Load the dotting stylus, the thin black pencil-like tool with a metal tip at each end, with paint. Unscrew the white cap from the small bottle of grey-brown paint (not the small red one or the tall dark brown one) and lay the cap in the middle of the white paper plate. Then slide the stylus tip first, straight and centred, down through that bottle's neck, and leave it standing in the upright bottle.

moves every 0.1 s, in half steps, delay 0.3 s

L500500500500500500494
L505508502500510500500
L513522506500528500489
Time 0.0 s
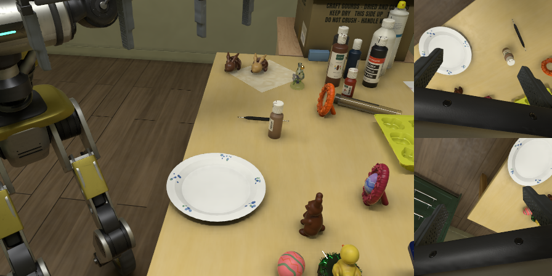C536 R458552368500600500580500560110e388510357 L509566436500600500580500560110e483523502

L520538510500550500500
L527552512500572500489
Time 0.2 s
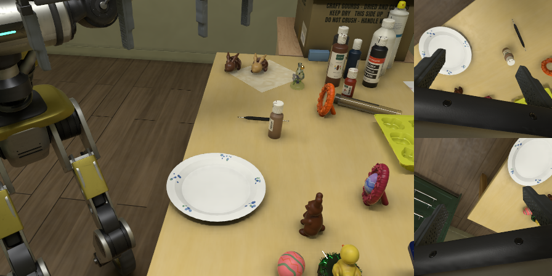C536 R458552368500600500580500560110e388510357 L509567436500600500583500555093e483523502

L532556512500588500500
L534556511500596500490e513542508
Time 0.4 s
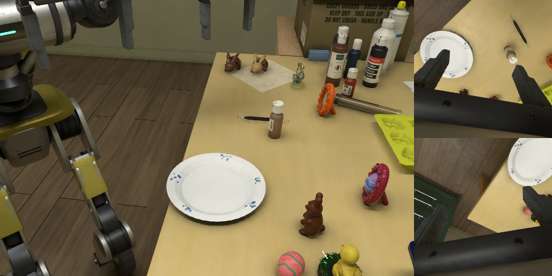C536 R458552368500600500580500560110e388510357 L512572437500600500594500535082e486528503

L532552512500598500500e505524507
L532548512499598498491e508530504
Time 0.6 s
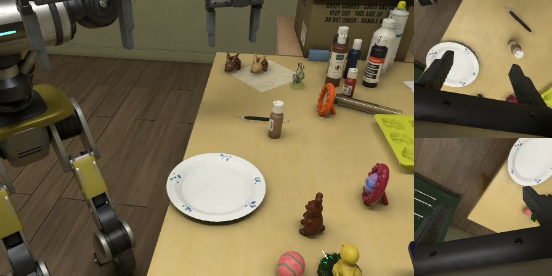C536 R458552368500600500580500560110e388510357 L515577438500600500600500510082e490537504

L533548510499600498500e510534503
L533548510500600500490e510530499
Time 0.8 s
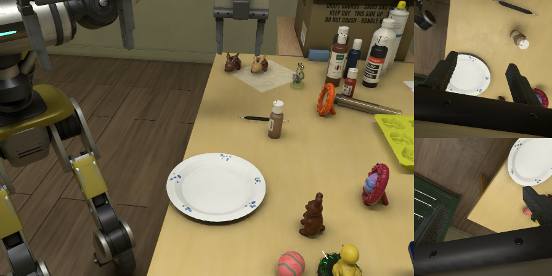C536 R458552368500600500580500560110e388510357 L519584440499600500593500463063e490539505

L534546507502600499500e509524497
L538544506499600498500e511524494
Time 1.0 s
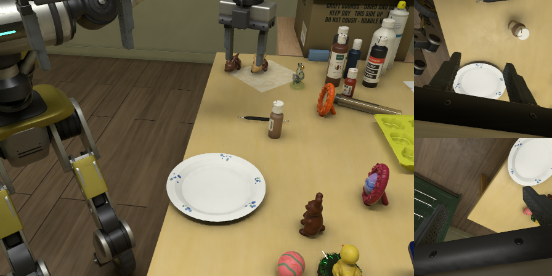C536 R458552368500600500580500560110e388510357 L522588440500600499579500439063e491543505

L543540502499598498500
L549534495499598498500
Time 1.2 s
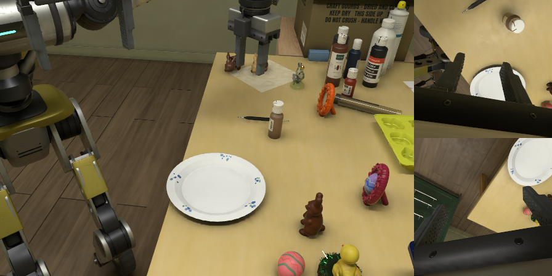C536 R458552368500600500580500560110e388510357 L526593441499600500550500414053e492546504

L554532490500598500500
L556532484502594499497
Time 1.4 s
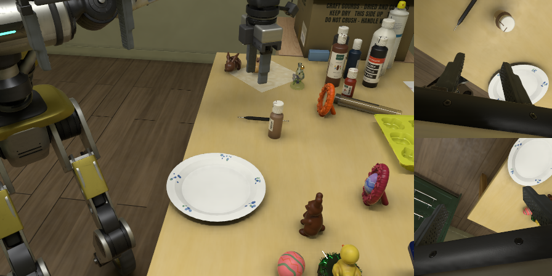C536 R458552368500600500580500560110e388510357 L531598442500600500515500401053e494550503

L543532485499576498500
L522532490499556498500
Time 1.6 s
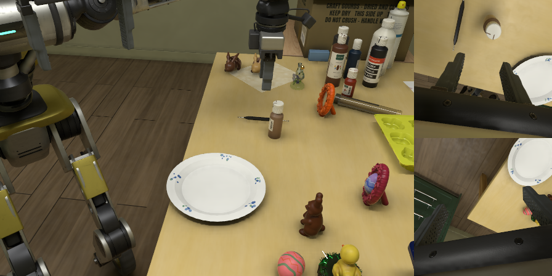C536 R458552368500600500580500560110e388510357 L537601440499600500477500403053e498559500

L508524497501534497500
hold
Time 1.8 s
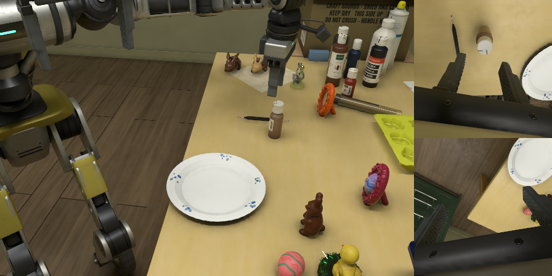C536 R458552368500600500580500560110e388510357 L542606438499600500445499416050e500569495

hold
hold
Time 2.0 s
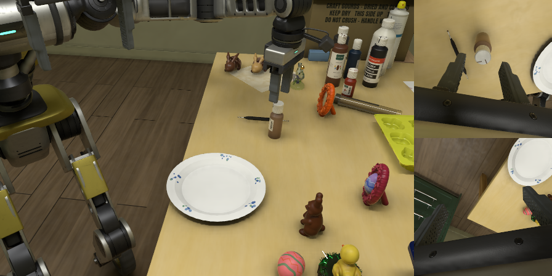C536 R458552368500600500580500560110e388510357 L543608438500600500437500422050e500570494

hold
L500502500500500500495
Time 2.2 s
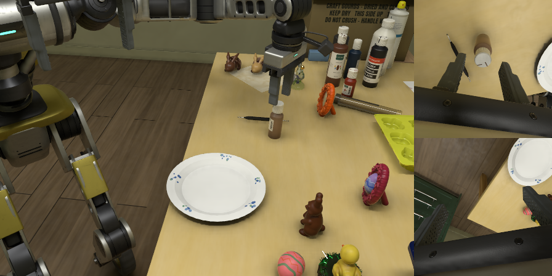C536 R458552368500600500580500560110e388510357 L543608438500600500437500422050e500570494

L500514500
L500528500
L500534500500500500497
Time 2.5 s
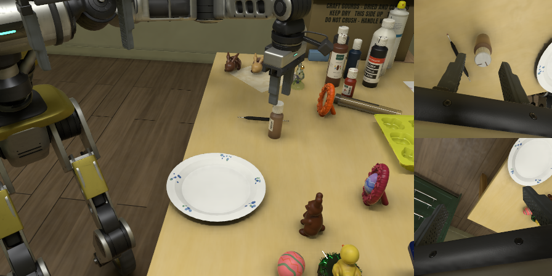C536 R458552368500600500580500560110e388510357 L543608438500600500437500422045e500570494

L498530501
L498518501
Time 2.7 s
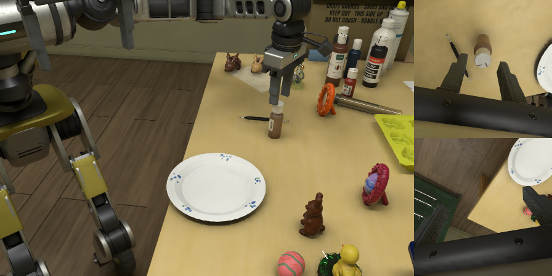C536 R458552368500600500580500560110e388510357 L543611438500600500437500422045e500570495

hold
hold
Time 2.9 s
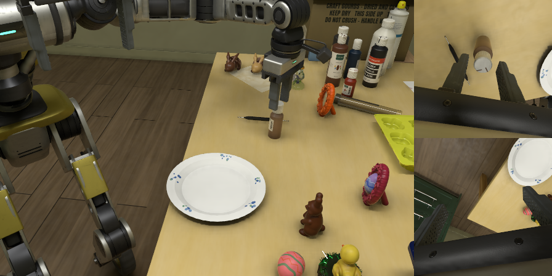C536 R458552368500600500580500560110e388510357 L542615438500600500437500422042e499570495

hold
L500500500500500500460
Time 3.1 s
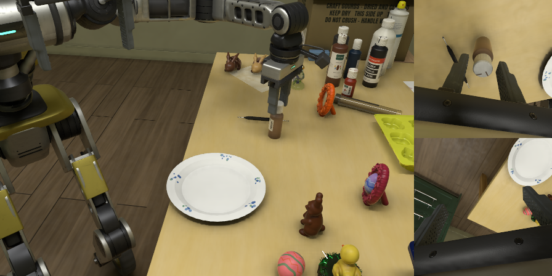C536 R458552368500600500580500560110e388510357 L542616438500600500437500422042e499569495

L500500500500500500460
L500500500500500500473
hold
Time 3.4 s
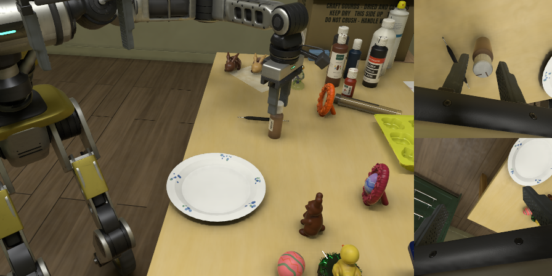C536 R458552368500600500580500560110e388510357 L542616438500600500437500422041e499569495

R504506499501504497497 L500492500
R509518495504510494500 L499478498
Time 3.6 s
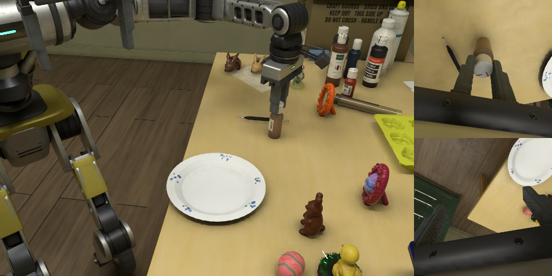C536 R458552368500600500580500560110e388510357 L542616438500600500437500422024e499569495

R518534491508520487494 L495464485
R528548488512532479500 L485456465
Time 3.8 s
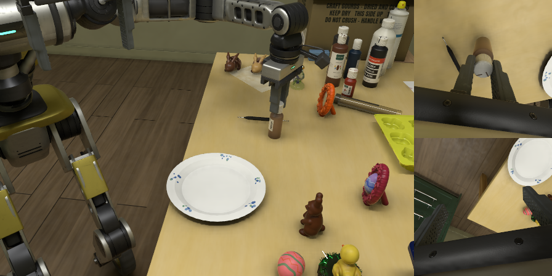C536 R458552368500600500580500560108e388510357 L542616438500600500437500422024e499569495

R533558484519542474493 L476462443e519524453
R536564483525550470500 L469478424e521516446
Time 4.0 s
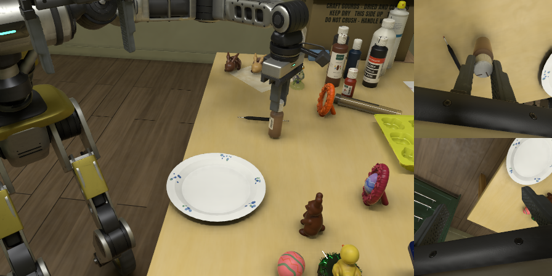C536 R459555367504600502583496555101e386511354 L542612438500600500437500422024e500570494

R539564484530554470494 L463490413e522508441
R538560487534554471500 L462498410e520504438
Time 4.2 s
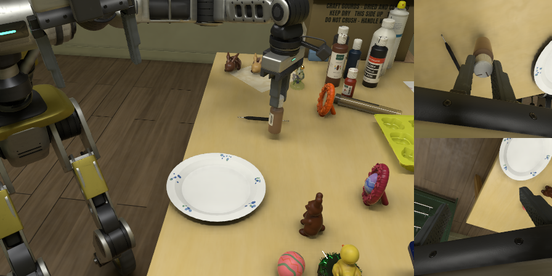C536 R463560366513599506589486543094e384513349 L540608433500600500437500422025e502573489

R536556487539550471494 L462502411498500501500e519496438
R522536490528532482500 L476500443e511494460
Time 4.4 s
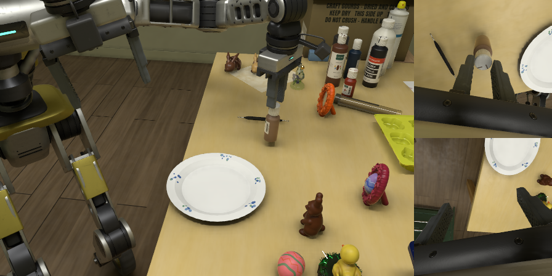C536 R467568364526596512593472522088e381515344 L536606424500600501437501422017e504574482

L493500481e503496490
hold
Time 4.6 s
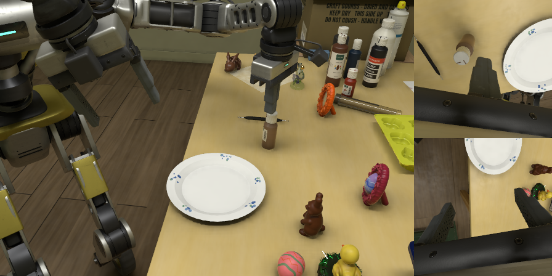C536 R472576362543588520590458493082e378519339 L531606412500600501437501422000e506574475

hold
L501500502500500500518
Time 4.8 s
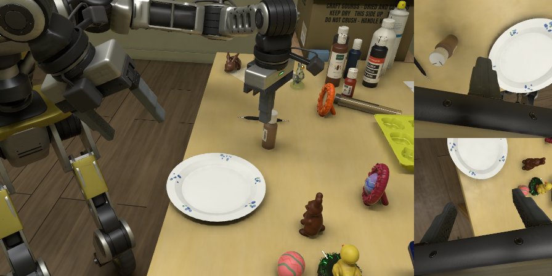C536 R473578362546586522589456486082e377520338 L530605409500600500437501422000e507574473

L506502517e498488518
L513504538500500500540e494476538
